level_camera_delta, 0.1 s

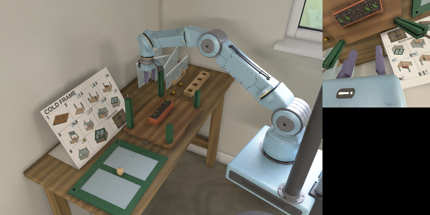R -77 782 1261, -4 99 -16, -57 -15 -81, 46. Base. Camera 1018, -1 60 80, 100 1 0

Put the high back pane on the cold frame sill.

R509495512516477504500 B500500500
